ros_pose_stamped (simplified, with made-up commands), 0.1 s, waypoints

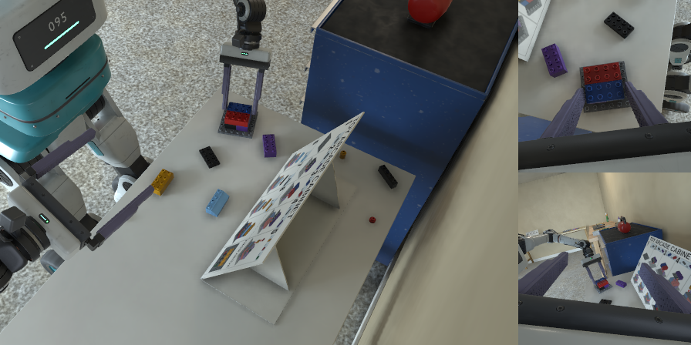R 456 -199 1127, 11 99 -7, 92 -13 -36, 128. L 410 277 804, 16 -47 -87, -94 -34 1, 72. Base. Camera 893 -520 1824, -26 51 -82, 86 50 4
right_pose: {position: {x: 0.4559, y: -0.1986, z: 1.1270}, orientation: {x: -0.626, y: -0.378, z: -0.414, w: 0.542}}
right_gripper: {position: 0.1280}
left_pose: {position: {x: 0.4099, y: 0.2774, z: 0.8037}, orientation: {x: 0.792, y: -0.554, z: 0.207, w: 0.150}}
left_gripper: {position: 0.0718}
base: {forward: 0.0000, left: 0.0000, turn_left: 0.000}

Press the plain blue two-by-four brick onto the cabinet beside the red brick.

right_pose: {position: {x: 0.4561, y: -0.1984, z: 1.1271}, orientation: {x: -0.626, y: -0.378, z: -0.414, w: 0.542}}
left_pose: {position: {x: 0.4096, y: 0.2770, z: 0.8031}, orientation: {x: 0.792, y: -0.554, z: 0.205, w: 0.151}}
